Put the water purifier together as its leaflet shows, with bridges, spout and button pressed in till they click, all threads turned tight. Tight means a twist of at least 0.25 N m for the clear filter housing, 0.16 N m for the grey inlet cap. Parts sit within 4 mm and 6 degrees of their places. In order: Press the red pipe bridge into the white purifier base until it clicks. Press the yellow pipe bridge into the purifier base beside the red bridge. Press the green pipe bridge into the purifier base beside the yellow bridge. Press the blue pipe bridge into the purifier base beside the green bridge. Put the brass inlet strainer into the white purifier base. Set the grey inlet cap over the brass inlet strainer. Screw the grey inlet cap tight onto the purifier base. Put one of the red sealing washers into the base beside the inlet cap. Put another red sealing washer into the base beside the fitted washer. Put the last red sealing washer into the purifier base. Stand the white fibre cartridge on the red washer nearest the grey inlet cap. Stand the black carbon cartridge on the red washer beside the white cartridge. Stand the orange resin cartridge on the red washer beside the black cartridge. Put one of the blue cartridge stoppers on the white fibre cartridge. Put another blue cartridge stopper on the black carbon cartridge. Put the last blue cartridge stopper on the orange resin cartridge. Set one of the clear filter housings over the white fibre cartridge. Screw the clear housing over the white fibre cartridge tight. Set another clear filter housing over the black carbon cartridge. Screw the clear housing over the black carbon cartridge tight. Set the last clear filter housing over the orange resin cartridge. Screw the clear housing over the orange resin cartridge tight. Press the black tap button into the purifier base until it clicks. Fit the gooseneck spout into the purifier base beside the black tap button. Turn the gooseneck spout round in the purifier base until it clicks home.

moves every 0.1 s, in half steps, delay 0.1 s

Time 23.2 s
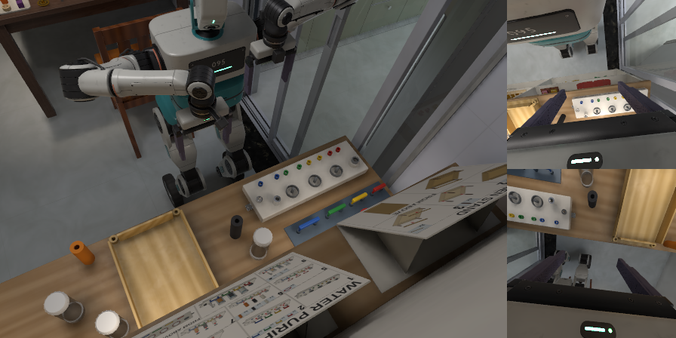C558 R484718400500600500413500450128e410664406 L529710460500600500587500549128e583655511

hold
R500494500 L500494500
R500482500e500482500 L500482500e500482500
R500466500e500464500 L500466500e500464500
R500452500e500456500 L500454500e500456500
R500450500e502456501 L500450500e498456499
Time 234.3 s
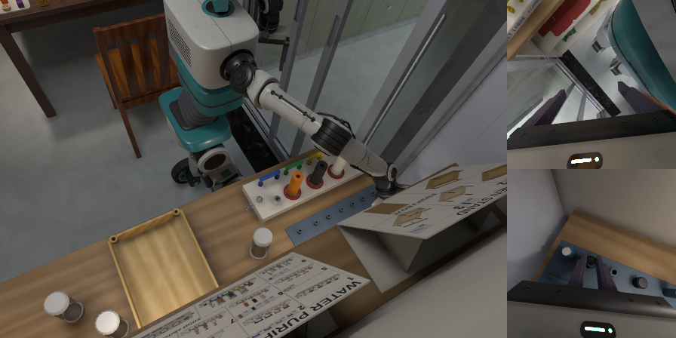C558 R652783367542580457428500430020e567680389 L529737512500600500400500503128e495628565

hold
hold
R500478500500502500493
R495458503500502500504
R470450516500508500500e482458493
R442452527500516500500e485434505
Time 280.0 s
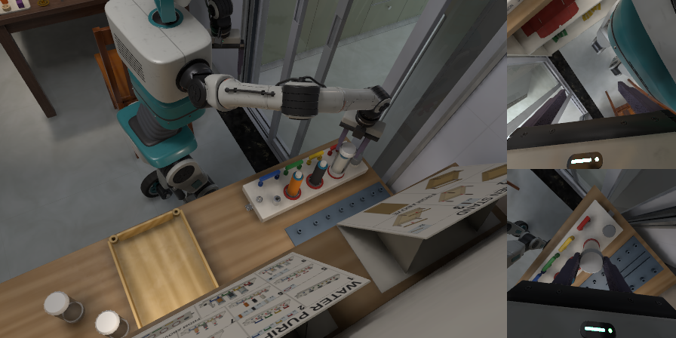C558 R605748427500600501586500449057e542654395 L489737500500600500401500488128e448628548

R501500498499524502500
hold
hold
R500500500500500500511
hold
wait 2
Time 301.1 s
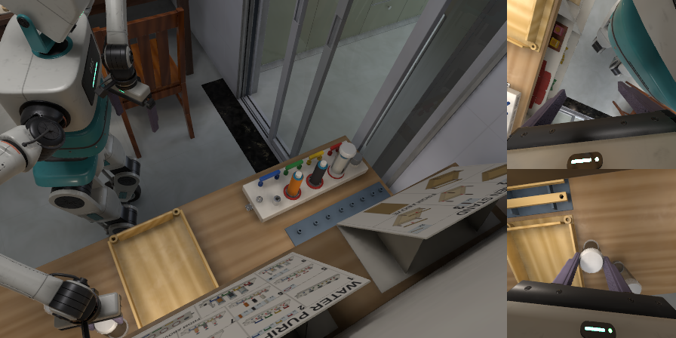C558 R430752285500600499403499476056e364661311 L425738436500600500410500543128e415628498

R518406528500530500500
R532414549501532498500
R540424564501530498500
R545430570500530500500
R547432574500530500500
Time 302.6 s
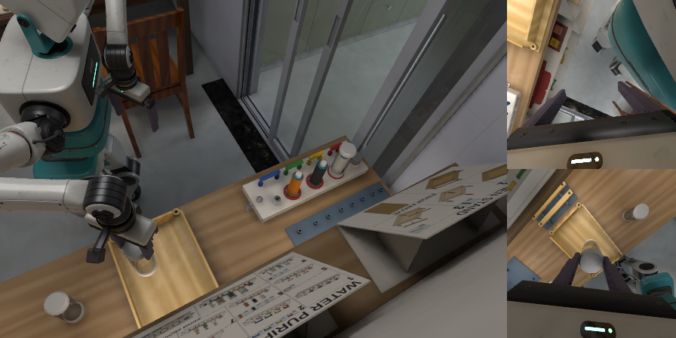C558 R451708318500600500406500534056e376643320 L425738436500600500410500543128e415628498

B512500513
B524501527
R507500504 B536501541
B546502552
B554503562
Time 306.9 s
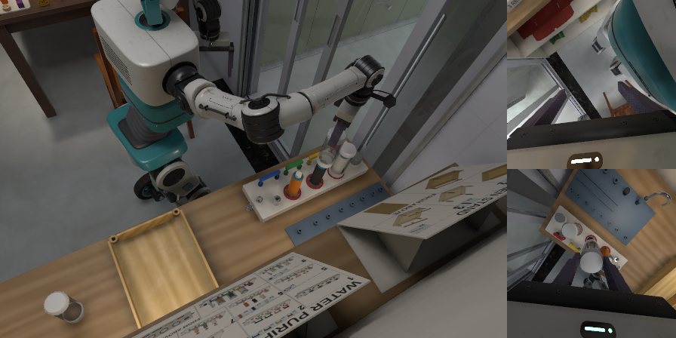C558 R583714414500600499449499414056e520652376 L480738496500600500401500489128e440628544

R498498499
hold
hold
R499520502
R499542502502498501500
R500556500
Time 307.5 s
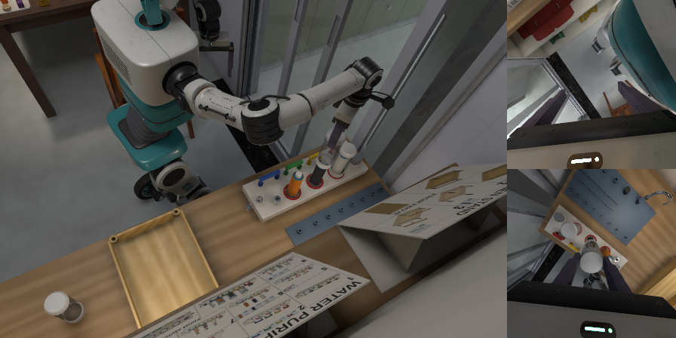C558 R583717414500600499449499414056e520653375 L480738496500600500401500489128e440628544

R500560500e507518492
R500562500
R500564500
R499564502
R500562500
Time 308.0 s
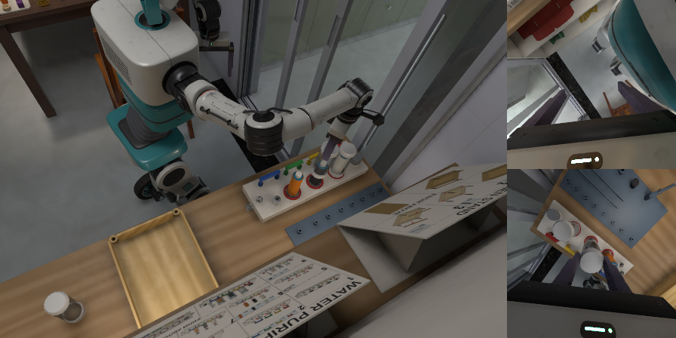C558 R583734414499600499450499414056e521659373 L480738496500600500401500489128e440628543

R500552500
R500542500
R500534500
R500528500
R498516499
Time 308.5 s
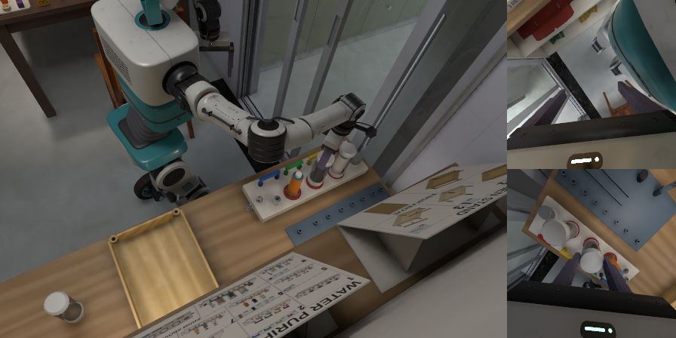C558 R583747414499600500450499414056e523665372 L480738496500600500401500489128e440628543

hold
R500506500
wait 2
R500506500499532502500
R498506499499564502500
R498506499499586502500
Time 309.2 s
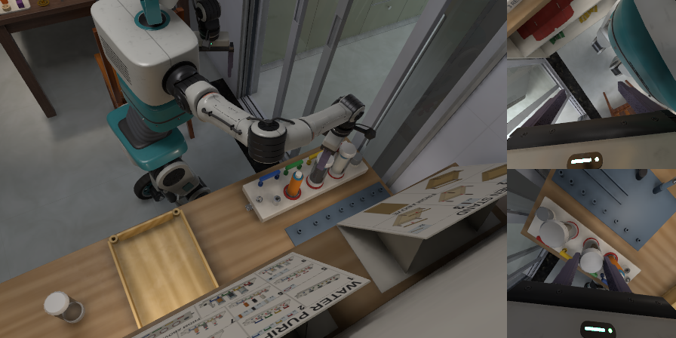C558 R583747414499600500442499419056e524665372 L480738496500600500401500489128e440628543

R498506499499600502500e498472514
R498506499499606502500
R500506500499606502500
R500506500499606502500
R500506500499606502500
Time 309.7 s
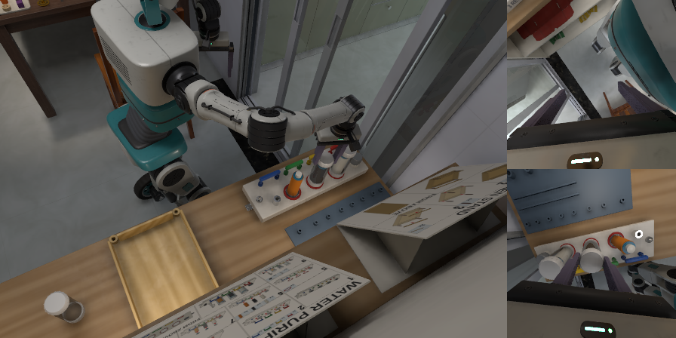C558 R583747414499600500400499495056e523659375 L480738496500600500401500489128e440628544

R500506500499606502500
R498506499499606502500e500466524
R500506500499606502500
R500506500500606500500
R500506500500606500500
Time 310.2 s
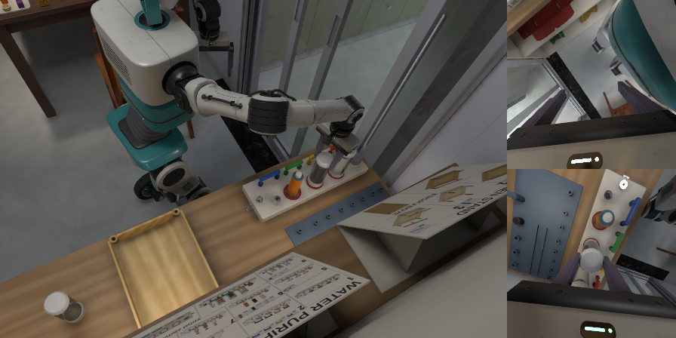C558 R583747414500600501441499581056e523650380 L480738496500600500401500489128e440628543

R500506500502606501500e501466538
R500506500502606501500
R500506500500606500500
R500506500500606500500e502480531
R500506500500606500500e503490518
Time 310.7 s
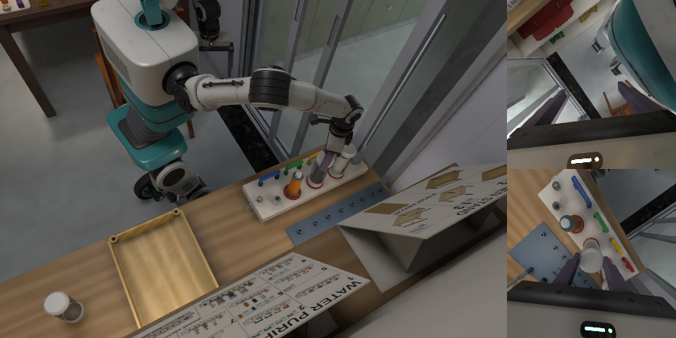C558 R583747414501600501535499594056e523641390 L480738496500600500401500489128e440628544

R500506500500608500500e502496507
R500506500500608500500e502498504
R500506500500606500500e503500503
R500506500500606500500e503502500
R500506500500606500500e503504497
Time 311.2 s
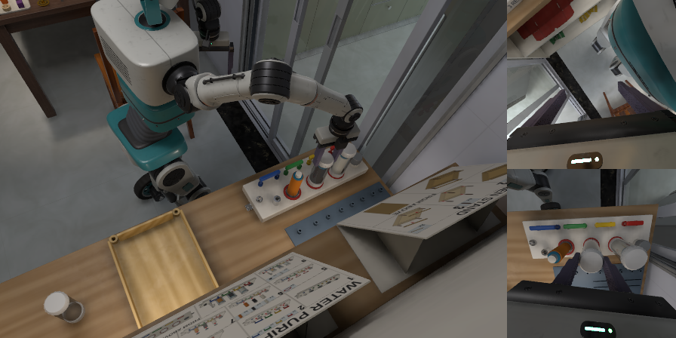C558 R583748415501600500598499522056e523640393 L480738496500600500401500489128e440628544

R500506500500606500500
R500506500500606500500e504484532
R500506500500604500500
R500506500500594500500
R500506500500576500500
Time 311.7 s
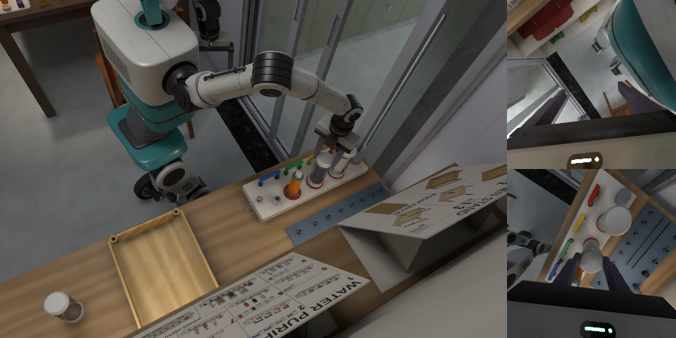C558 R583748414501600499573499431056e524637398 L480738496500600500401500489128e440628543

R500506500500544500500
R500506500500516500500
hold
hold
R500500500
hold
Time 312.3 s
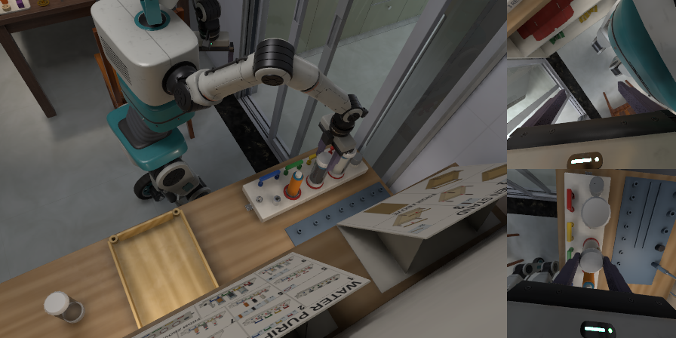C558 R583748414500600499544499410056e524635403 L480738496500600500401500489128e440628543

hold
hold
R500502500500500500512
hold
hold
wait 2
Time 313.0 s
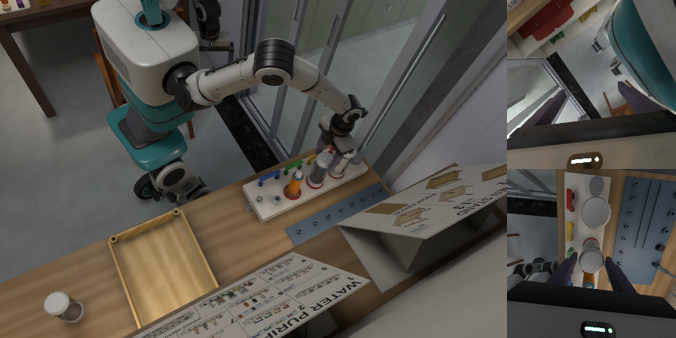C558 R583748414500600499544499410068e524635403 L480738496500600500401500489128e440628544

hold
R500500500500488500500
R500502500500460500500
R500502500500432500500
R498502499499410502500
R498500499499398502500
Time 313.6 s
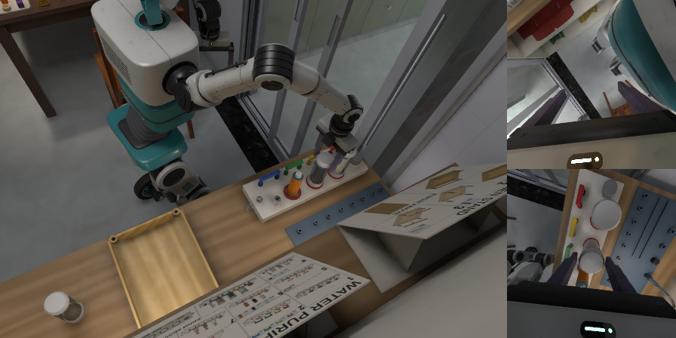C558 R583748414500600499567499426068e524637400 L480738496500600500401500489128e440628544

R500500500500394500500
R500500500500394500500
R500500500499394502500
R500500500499394502500
R500500500502394501500
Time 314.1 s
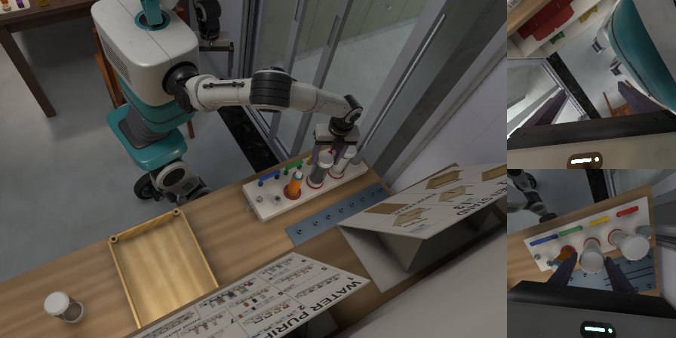C558 R583748414501600499599500516068e523643388 L480738496500600500401500489128e440628544

R500500500502394501500
R501500498500394500500
R500500500500394500500
R499500502500394500500
R500500500500394500500
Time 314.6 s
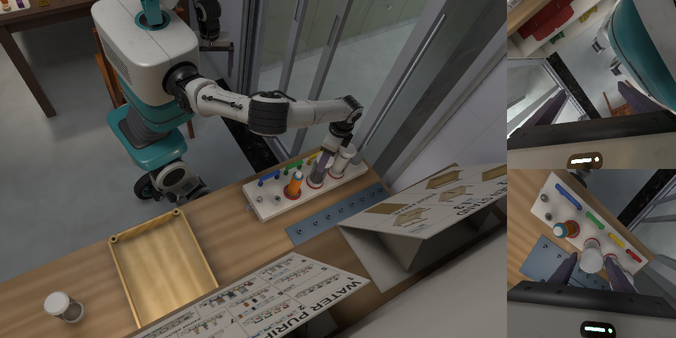C558 R583748414501600500540500592068e523653379 L480738496500600500401500489128e440628544

R500498500500394500500
R500498500500394500500
R499500502499394502500
R500500500499394502500
R500500500500394500500
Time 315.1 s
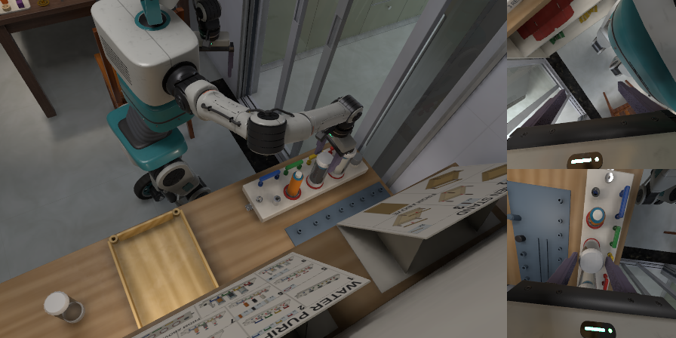C558 R583748414501600500444500583068e523661373 L480738496500600500401500489128e440628544

R500500500502392501500
R500500500502392501500
R500500500500398500500
R500500500500412500500
R500500500500434500500
